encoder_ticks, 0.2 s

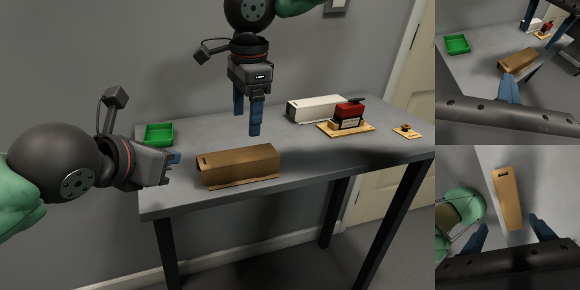R joints 139 19 -121 110 -47 69 -15, 625 52 149, 0 0 -100, 100 -10 0, 84. L joints 114 81 -100 141 90 -37 -165, 578 218 129, 54 -68 -50, -78 -62 1, 0. Torso joints 446. Camera 182 276 404, 79 -29 -54, -35 -94 -2
3635,2260,671,3298,1508,2828,1878,84,3343,2968,915,3654,3068,1630,176,0,446

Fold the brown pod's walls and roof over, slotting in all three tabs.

done
